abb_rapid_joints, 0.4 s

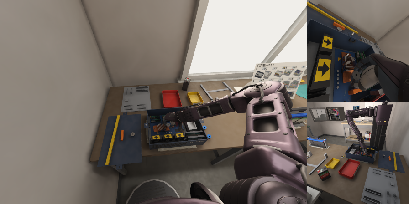R joints 90 52 -139 106 21 -13 65, 446 -183 60, 0 0 -100, 73 69 0, 20, tips 12 22 104, 20 56 105, 6 55 105, -8 34 55, -18 33 50. Torso joints 762. Base. Head -12 48. Camera 129 -19 661, 65 -14 -74, -21 -98 0
MoveAbsJ [90.4,52.5,-138.8,105.8,21.0,-13.1,65.1], vmax, fine, tool0;
g_MoveTo 20.4;
Set_thumb [12.5,22.2,104.3];
Set_index [20.1,55.6,105.4];
Set_middle [5.6,54.8,105.5];
Set_ring [-8.3,33.5,55.1];
Set_little [-17.9,32.5,50.1];
Set_torso [761.6];
Set_base [0.0,0.0,0.0];
Set_head [-12.1,47.9];

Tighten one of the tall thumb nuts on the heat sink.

MoveAbsJ [70.5,53.8,-113.3,116.0,16.7,-58.9,96.7], vmax, fine, tool0;
g_MoveTo 4.2;
Set_thumb [14.2,32.6,102.1];
Set_index [19.1,51.7,104.3];
Set_middle [5.6,51.8,103.5];
Set_ring [-8.3,33.5,51.7];
Set_little [-16.9,32.6,47.2];
